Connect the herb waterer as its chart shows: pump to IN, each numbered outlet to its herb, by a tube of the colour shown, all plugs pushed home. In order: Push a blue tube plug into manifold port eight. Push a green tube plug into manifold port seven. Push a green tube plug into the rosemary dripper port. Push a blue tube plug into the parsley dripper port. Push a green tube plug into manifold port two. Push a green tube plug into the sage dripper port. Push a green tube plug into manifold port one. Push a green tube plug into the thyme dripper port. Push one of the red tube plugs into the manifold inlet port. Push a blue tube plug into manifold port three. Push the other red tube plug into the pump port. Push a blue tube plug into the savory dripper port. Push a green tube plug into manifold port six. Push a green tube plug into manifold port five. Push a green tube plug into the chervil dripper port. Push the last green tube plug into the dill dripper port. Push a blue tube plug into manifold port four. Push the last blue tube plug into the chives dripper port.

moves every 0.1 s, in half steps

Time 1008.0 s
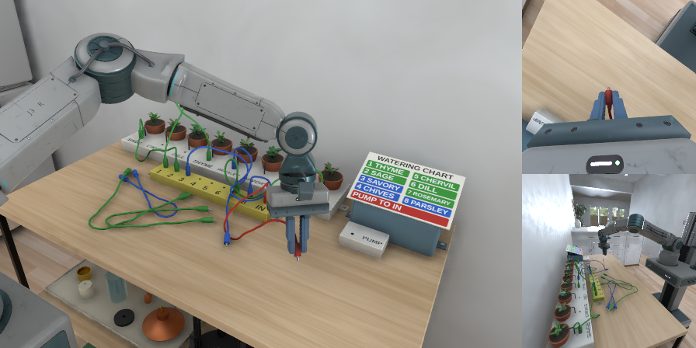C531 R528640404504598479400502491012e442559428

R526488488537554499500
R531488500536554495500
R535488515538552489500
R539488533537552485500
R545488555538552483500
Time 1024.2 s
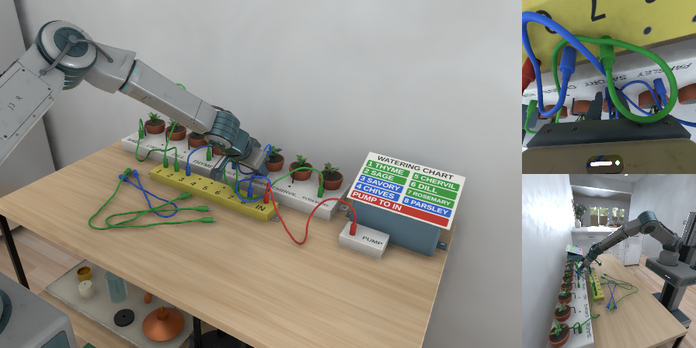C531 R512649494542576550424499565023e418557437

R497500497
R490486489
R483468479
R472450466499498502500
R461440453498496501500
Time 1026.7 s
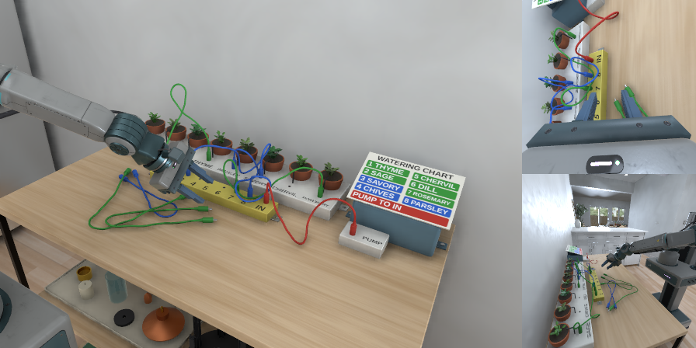C531 R478641456567572521471551419044e357567436

R488522489450464477500e455574499
R488524489450466479500e460572496
R490524489453470482500e467560493
R490522491458474485500e473552493
R491518494466480489500
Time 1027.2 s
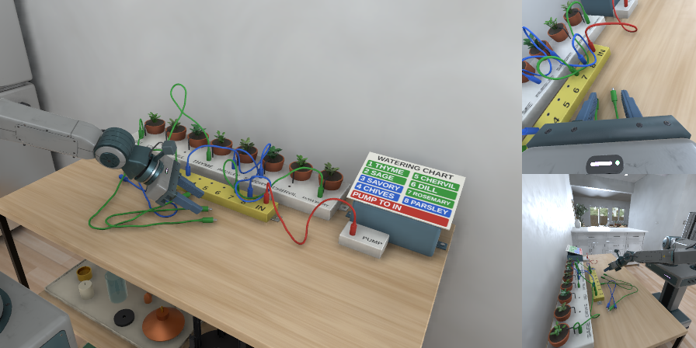C531 R475646453574566512506512401044e347584434

R493514494475486491500
hold
hold
R502500501499500502500
hold
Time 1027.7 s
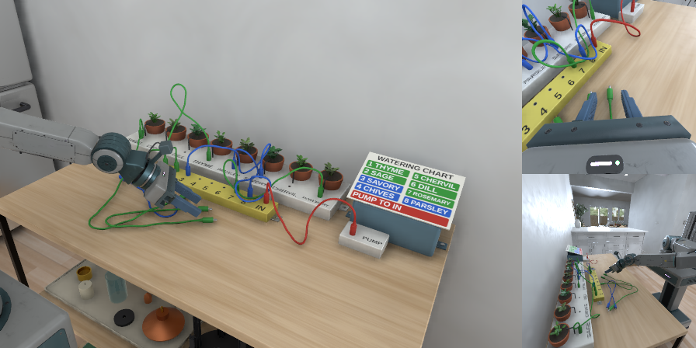C531 R474648453576564509512500401044e346587434

R500500500500500500500
hold
hold
hold
R510510501501502498494
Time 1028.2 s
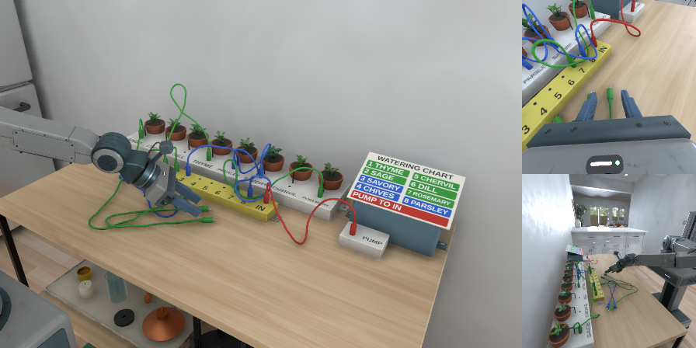C531 R474648453576564509512500401040e346587434

R520524501501504498488
R524534502501506498500
R520536501e520532511
R514534502501502498500
R506526500
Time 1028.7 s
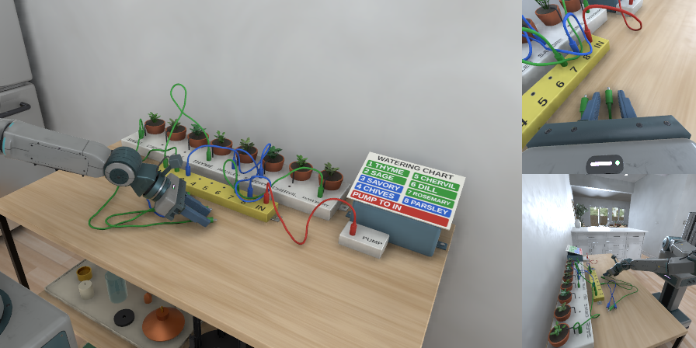C531 R479657453578563507508500400032e350595437

R502514501
hold
hold
R500506500499500502468
hold
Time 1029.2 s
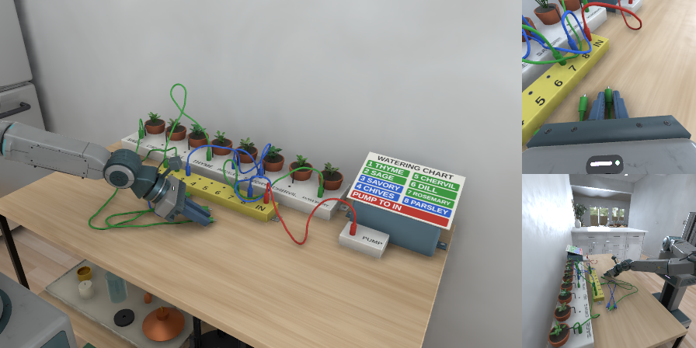C531 R479658453578562506508500400013e350595437

hold
hold
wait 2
R501484502501504504500
R501462502500510508500e509450504
R500444500500522515500
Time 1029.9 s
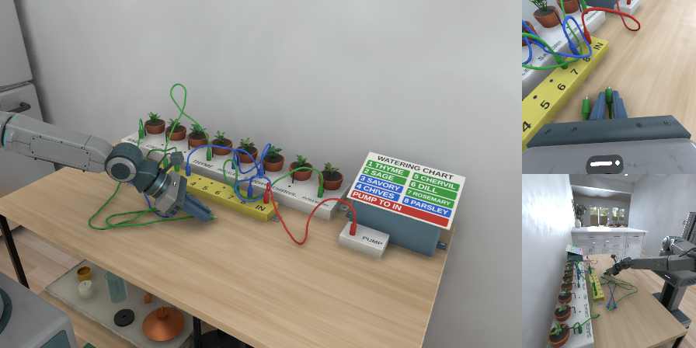C531 R480654453576565504505500400012e352590437

R496438499501534521500e517472506
R497448497502544525500
R497466497503554528500
R496478501508558531500
R493486502511558530500
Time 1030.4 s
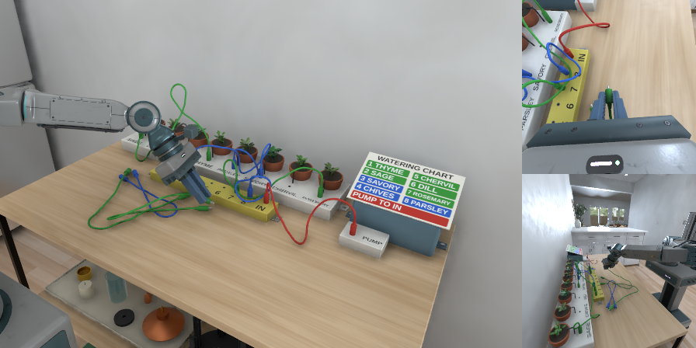C531 R478643453554581478463500407012e362585441

R492490506515558529500
R493492511518558527500
R493490513522558526500
R492490514524558525500
R494490517529556522500
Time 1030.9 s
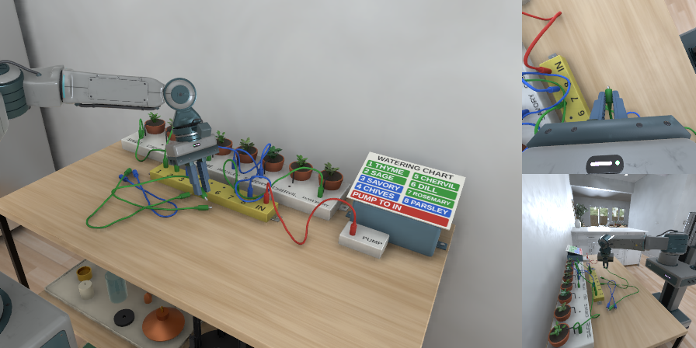C531 R476640456518595474419499441012e381576445

R495492517530556518500e546472500
R497490520531556514500
R498488522534556513500
R500488523537554510500
R504488524538554504500
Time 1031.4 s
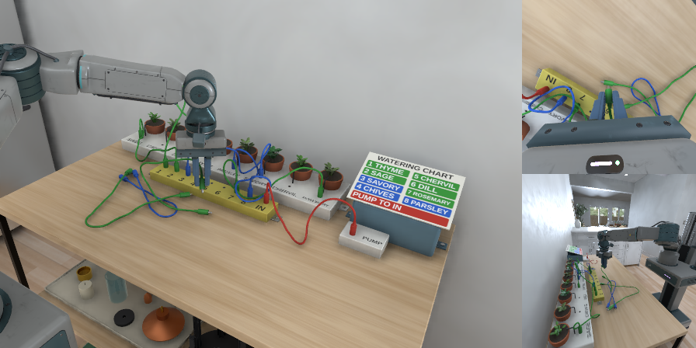C531 R475637461498600501401499489012e390567444

R505488528539552500500
R505488528540552496500e479482493
R509488527539552492500e467490493
R513490528540550488500e460494494
R518498534539546485500e457504497
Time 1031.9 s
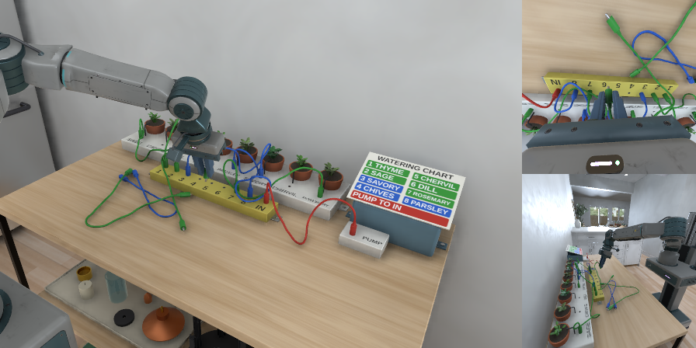C531 R478634469513592536407498537012e384563442

R524512541538542481500e460524502
R528530543529532483500e475540508
R529542539518516488500e499546512
R526544534511504490500e511544513
R522540528508500494500e513538512
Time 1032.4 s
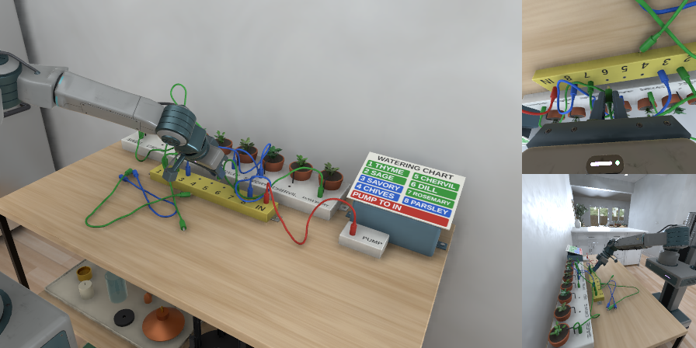C531 R485642479534579551418498558012e380572444

R512524518505500497500
R505510505
hold
hold
hold
